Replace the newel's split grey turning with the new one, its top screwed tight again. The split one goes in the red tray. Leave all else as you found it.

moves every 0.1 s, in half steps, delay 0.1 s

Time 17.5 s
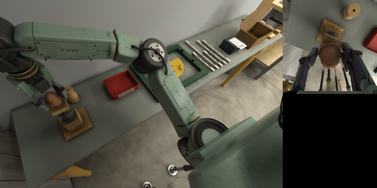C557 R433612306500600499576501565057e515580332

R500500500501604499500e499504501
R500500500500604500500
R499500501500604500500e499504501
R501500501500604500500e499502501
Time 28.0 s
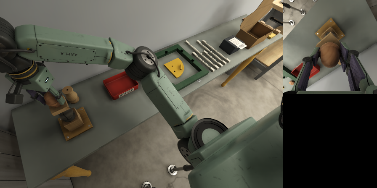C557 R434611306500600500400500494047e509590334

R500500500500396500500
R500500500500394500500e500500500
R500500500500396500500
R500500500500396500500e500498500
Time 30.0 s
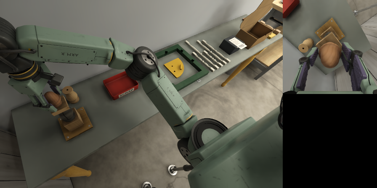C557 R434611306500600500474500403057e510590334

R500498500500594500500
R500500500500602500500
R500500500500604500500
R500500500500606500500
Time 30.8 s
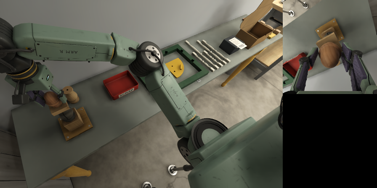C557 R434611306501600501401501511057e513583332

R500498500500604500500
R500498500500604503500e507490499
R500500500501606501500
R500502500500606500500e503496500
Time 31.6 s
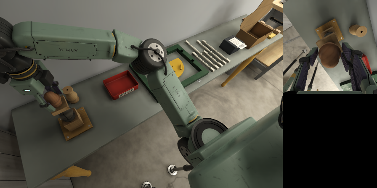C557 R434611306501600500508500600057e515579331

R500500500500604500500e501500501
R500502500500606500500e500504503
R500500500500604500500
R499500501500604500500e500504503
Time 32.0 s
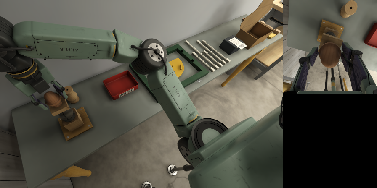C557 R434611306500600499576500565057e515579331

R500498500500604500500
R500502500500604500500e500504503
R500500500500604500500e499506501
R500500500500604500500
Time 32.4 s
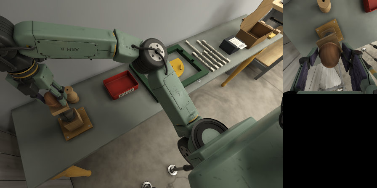C557 R434611306500600499600500495057e515580332

R500500500500602500500
R500500500500582500500e503490497
R500500500500562500484e496508504
R500500500500530500500
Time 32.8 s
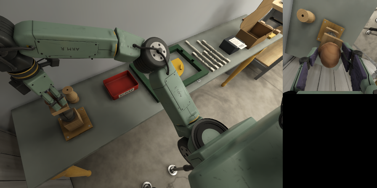C557 R433611306499600500578500438057e516579331

R500500500500502500500
R500500500500472500500
R500500500500448500500
R500500500500424500500
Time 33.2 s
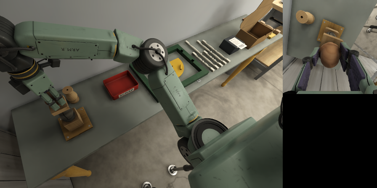C557 R434611306499600499587500451047e515580332

R500500500500406500500e486524508
R500500500500396500500
R500500500500396500500
R500500500500398500500
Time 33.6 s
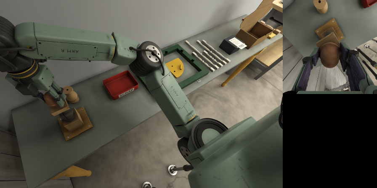C557 R434611306500600499598500522047e513585333

R500500500500396500500
R500500500500396500500
R500500500500396500500
R500500500500396500500
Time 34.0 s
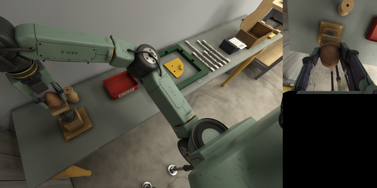C557 R434611306500600499556500583047e511588334

R500500500500394500500
R500500500500396500500
R500500500500394500500e499502499
R500500500500394500500
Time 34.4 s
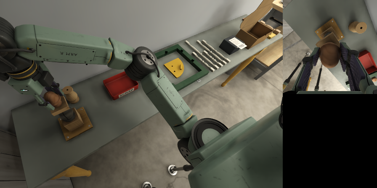C557 R434611306501600500482500598047e509590334

R500500500500396500500e501496499
R500500500500396500500
R500500500500396500500e503496500
R500500500500398500500
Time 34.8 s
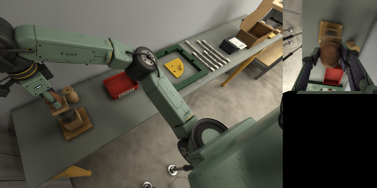C557 R434611306500600500414500551047e509590333

R500500500500394500500e500498500
R500500500500392500500
R500500500500394500500e501498501
R500500500500396500500
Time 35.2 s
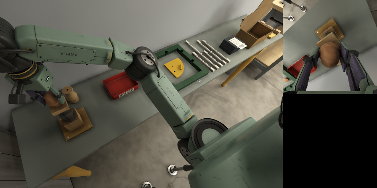C557 R434611306500600501401500485047e509590334

R500500500500394500500e503496500
R500500500500394500500
R500500500500396500500e500500500
R500500500500394500500
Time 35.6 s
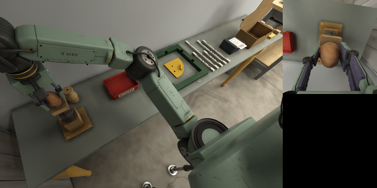C557 R434611306500600501440500420047e510590334

R500500500500398500500e500500500
R500500500500416500500
R500500500500438500500
R500500500500466500500e500496500
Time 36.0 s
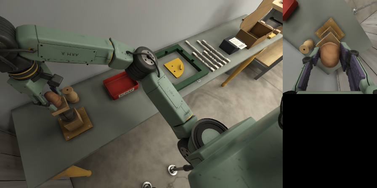C557 R434611306499600500497500400047e509591334

R500500500500488500500
hold
hold
R500500500500502500510
R500500500500510500500
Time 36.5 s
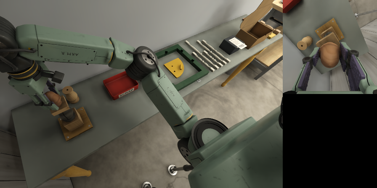C557 R434611306499600500502500400047e510590334

R500500500500530500500
R500500500500552500500
R500498500500576500500
R500498500500594500500
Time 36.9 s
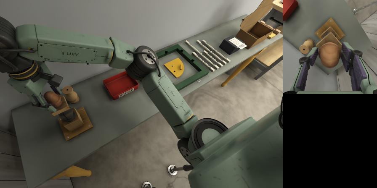C557 R434611306499600500475500403057e511588334

R500500500500604500500
R500500500500606500500
R500500500500604500500
R499500501500606500500
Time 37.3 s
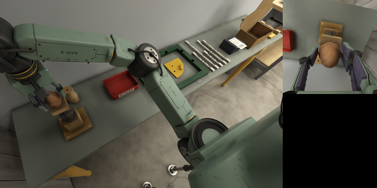C557 R434611306500600501415500447057e512585333

R501500501500604500500
R501500501500606500500
R500500500499604501500
R500500500499604501500
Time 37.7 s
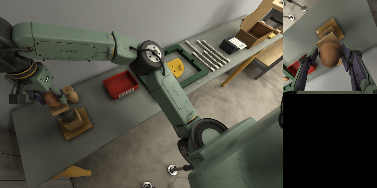C557 R434611306501600501402500521057e514581331

R500500500500604500500e503494497
R500500500500606500500
R499500499500606500500e500496497
R500498500500604500500e499504501
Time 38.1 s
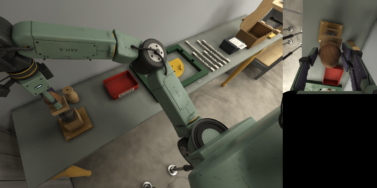C557 R434611306501600500445500583057e515579331

R500500500500604500500
R500502500500606500500e497506503
R500500500500604500500
R500500500500602500500e503498500
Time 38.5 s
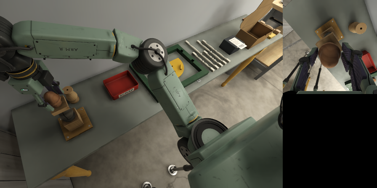C557 R434611306500600499518500598057e515580331

R500498500500606500500e499502501
R500500500500606500500
R499502501500604500500e497504503
R500500500500606500500
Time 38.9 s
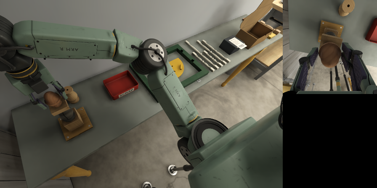C557 R433611306500600499581500559057e515580331

R500500500500606500500e499504501
R500498500500604500500e499504501
R500500500500604500500
R500500500500602500500e499500501
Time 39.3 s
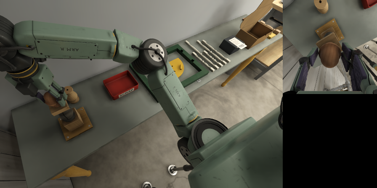C557 R433611306499600499597500476057e516579331

R500500500500584500500
R500502500500560500481e501502501
R500500500500530500500
R500500500500502500500
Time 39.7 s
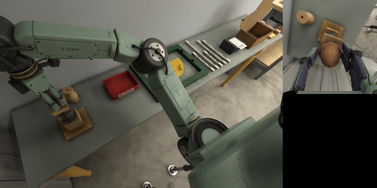C557 R434611306499600500576500435050e516580332

R500500500500472500500
R500500500500448500500
R500500500500424500500
R500500500500406500500
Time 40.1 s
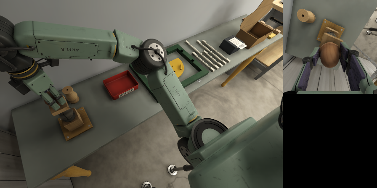C557 R434611306499600500590500457047e515582332

R500500500500398500500
R500500500500394500500
R500500500500394500500
R500500500500396500500
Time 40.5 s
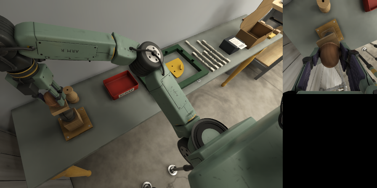C557 R434611306500600499592500540047e512585333

R500500500500396500500
R500500500500396500500
R500500500500396500500
R500498500500396500500
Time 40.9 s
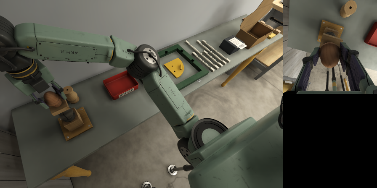C557 R434611306500600499538500592047e510589333

R500498500500396500500
R500498500500396500500e499500499
R500498500500396500500
R500498500500394500500e501494499
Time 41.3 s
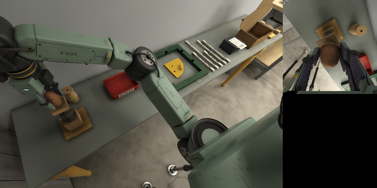C557 R434611306501600500473500596047e509590333

R500498500500394500500
R500498500500396500500e501496499
R500498500500394500500
R500498500500396500500e501496499
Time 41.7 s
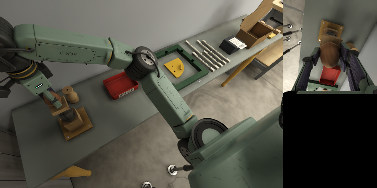C557 R434610306501600500413500550047e509590333

R500498500500396500500
R500498500500394500500e501498499
R500498500500392500500
R500498500500396500500e500498500
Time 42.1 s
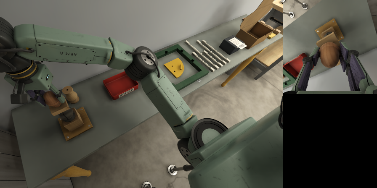C557 R434610306500600501403500475047e509590333

R500498500500398500500
R500498500500394500500e503496500
R500498500500396500500
R500496500500398500500e503498500
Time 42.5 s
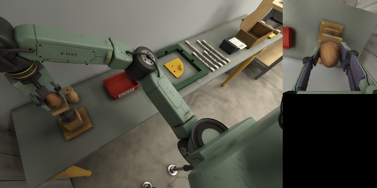C557 R434610306500600501448500415047e510590334

R500496500500416500500
R500498500500440500500
R500502500500466500500e500498500
hold
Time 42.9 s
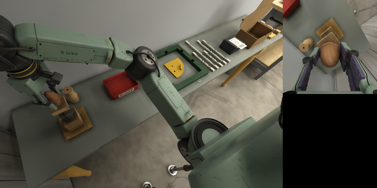C557 R434610306499600500500500400047e510590334

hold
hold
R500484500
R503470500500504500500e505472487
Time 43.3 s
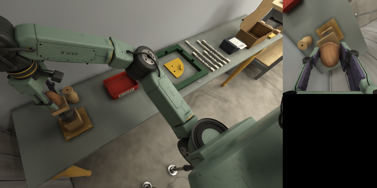C557 R434609306499600500502500400047e510589333

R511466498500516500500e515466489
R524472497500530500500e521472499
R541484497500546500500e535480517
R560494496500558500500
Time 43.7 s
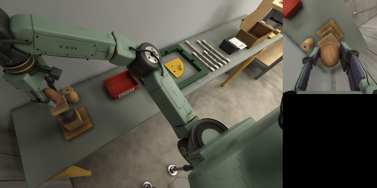C557 R438603305499600501482500402049e515583333

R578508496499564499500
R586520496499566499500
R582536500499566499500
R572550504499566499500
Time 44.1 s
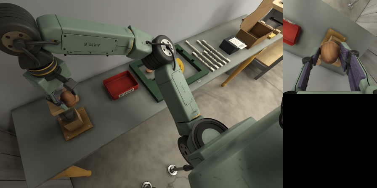C557 R453606305499600501443500418048e530581342

R555568512497566497500
R540582520499568499500e554524534
R527592526497570500500e540542537
R519596529499568501500e536540532
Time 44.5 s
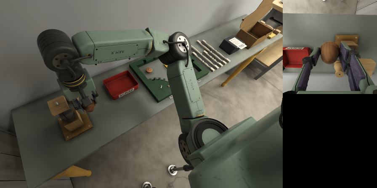C557 R464622308500600501411500455048e542586350

R510600531500568500500
R507600531500568500500
R506598533500568500500e518550525
R505590531500564500500e513558526
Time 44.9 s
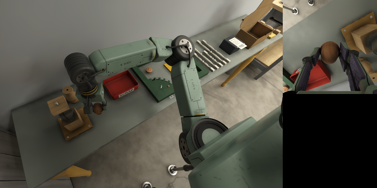C557 R466643314500600500400500504048e547593355

R502578528500558500500e512536516
R501560524500550500500
R499540517501536501500
R500526511501522501500
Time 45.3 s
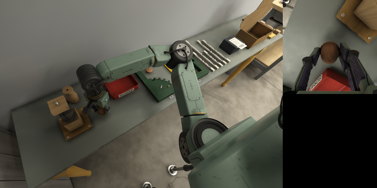C557 R467659320500600500411500545048e549599357

R500512506500510500500
hold
hold
R499496501496500496500
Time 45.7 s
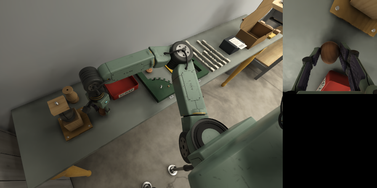C557 R467661321500600500413500549048e550599357

R494494503493500490500
R494496503495500491500
hold
hold
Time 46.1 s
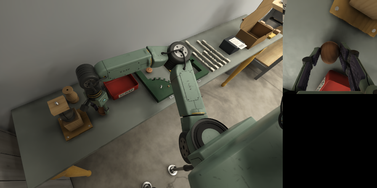C557 R466660321505600496413507549048e547600357

R501506499
R500510500
R500508500
hold
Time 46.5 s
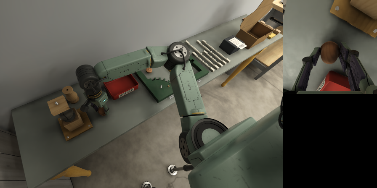C557 R466662321505600497413506549048e547600357

hold
hold
R501500501500500500525
hold
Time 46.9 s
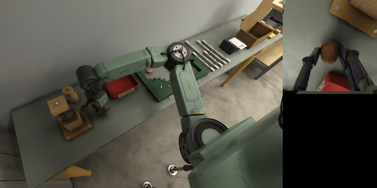C557 R466662321505600497413506549049e547600357

R500500500
hold
hold
hold
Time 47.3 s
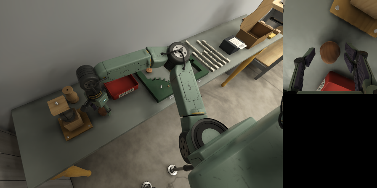C557 R466662321505600497413506549073e547601357

hold
hold
R499490501494504503509
R497480503490508507500
R491464503485512511500
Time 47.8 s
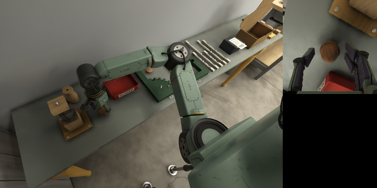C557 R466659322502600492415506552082e549601358

R483450499481516515500
R470436495478518518500
R461428490478518518500
R451424486480518519500
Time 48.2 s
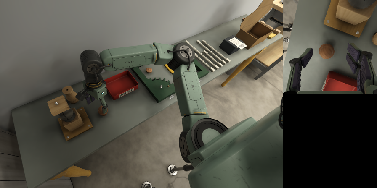C557 R460647321489597479421504561082e553602358

R443420480478520520500
R443418477481520521500
R442420472482520522500
R446426468481518523500
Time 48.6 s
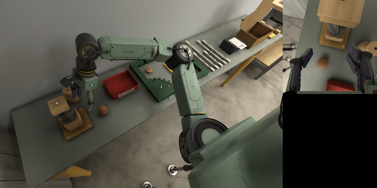C557 R448629316471590468430502571082e550600357

R450438467481518523500
R454456469484520523500
R459472467485520525500
R470490476488516519500
